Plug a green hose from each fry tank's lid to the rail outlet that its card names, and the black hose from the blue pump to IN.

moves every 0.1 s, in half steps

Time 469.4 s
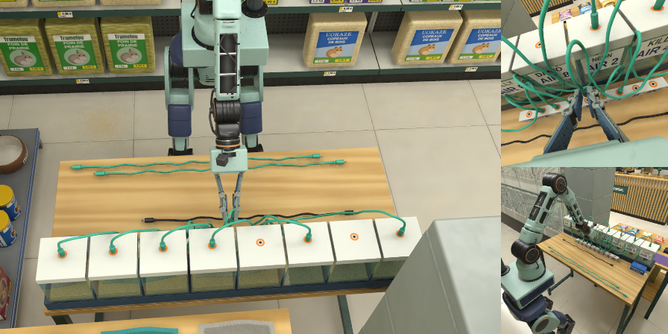C556 R507841439507572431400500490012e499717535

R504526498496500500500e518518482
R504512500498500500500e507510491
R502508500
hold
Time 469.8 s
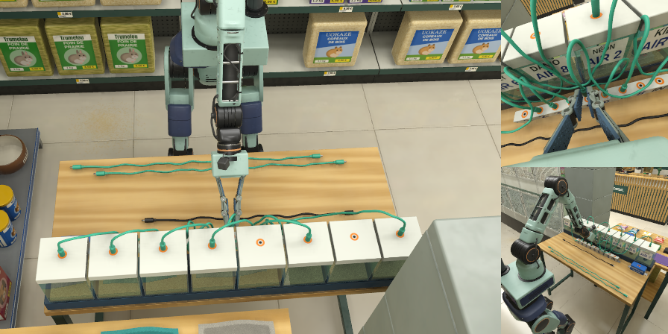C556 R507845439507571430400500490012e501720532

hold
hold
hold
R498516498
R498532498
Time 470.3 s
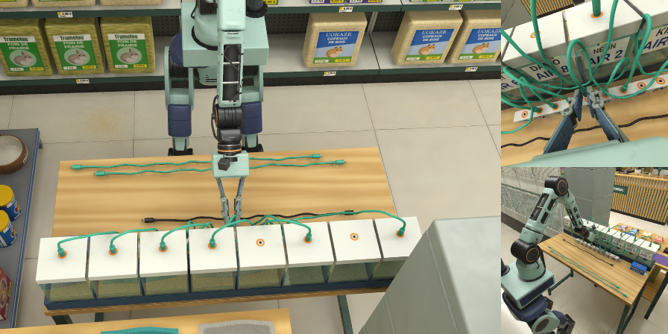C556 R507845439507571430400500490012e501720531

R500538498
R500534498
R500526500
R500520500
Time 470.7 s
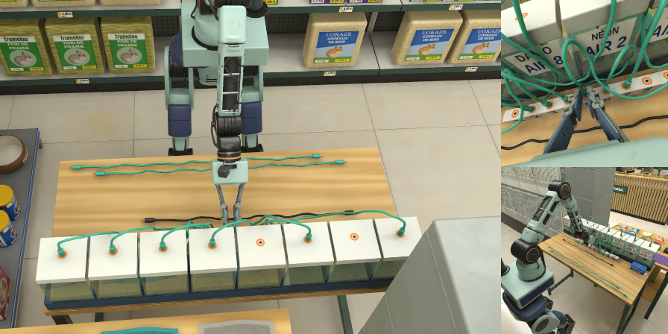C556 R507854438507571430400500490012e502725527

R500520502502500500500
R498524504506500501500
R497536506508500501500
R497546508510502501500
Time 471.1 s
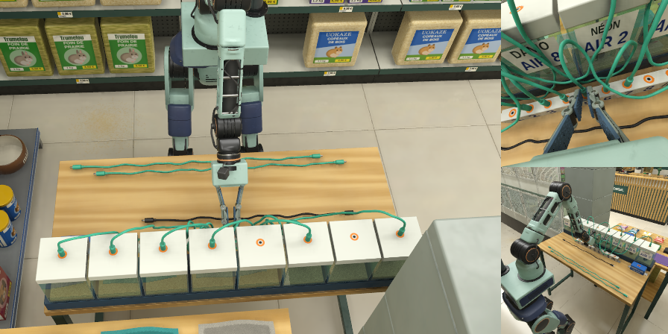C556 R507855439507571430400500490012e502727525

R499550508512502501500
R499550510
hold
R499548510
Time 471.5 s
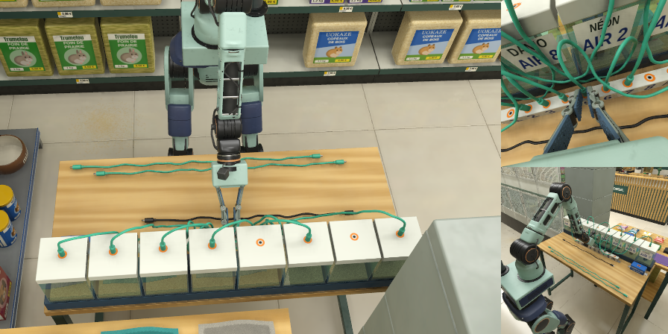C556 R507857439507570429400500491012e503728524

R499532506512500501500
R500514504508500501500
R500504502506500501500
R500496500502500500500
